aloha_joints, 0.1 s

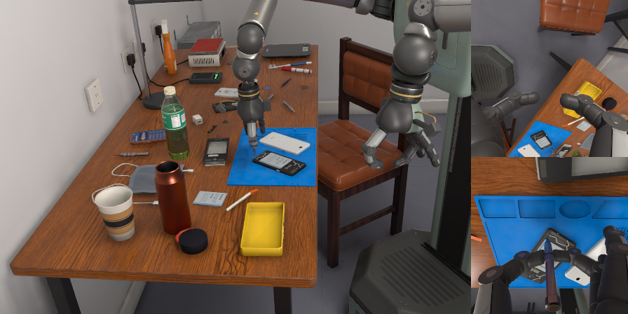R joints 107 34 -120 95 -69 14 -93, 551 -208 68, -4 2 -100, -45 -89 0, 5, tips 0 -13 129, 23 81 144, 0 10 131, -23 81 144. L joints 137 55 -123 125 -77 14 -25, 473 287 217, 18 1 -98, 98 -2 18, 26, tips 0 23 129, 23 -102 129, 0 -21 131, -23 -102 129. Torso joints 631. Base. Camera 1066 996 770, -30 -81 -49, -92 39 -8
[2.389, 0.963, -2.152, 2.187, -1.342, 0.251, -0.441, 0.21, 0.000, 0.023, 0.129, 0.023, -0.102, 0.129, 0.000, -0.021, 0.131, -0.023, -0.102, 0.129, 1.869, 0.585, -2.088, 1.660, -1.205, 0.251, -1.627, 0.04, 0.000, -0.013, 0.129, 0.023, 0.081, 0.144, 0.000, 0.010, 0.131, -0.023, 0.081, 0.144, 0.631, 0.000, 0.000, 0.000]

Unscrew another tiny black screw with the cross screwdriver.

[2.388, 0.963, -2.152, 2.186, -1.342, 0.250, -0.441, 0.21, 0.000, 0.024, 0.129, 0.023, -0.102, 0.129, 0.000, -0.021, 0.131, -0.023, -0.102, 0.129, 1.823, 0.617, -2.011, 1.668, -1.245, 0.210, -1.127, 0.00, 0.000, 0.008, 0.113, 0.023, 0.082, 0.144, 0.000, -0.023, 0.099, -0.023, 0.082, 0.144, 0.631, 0.000, 0.000, 0.000]
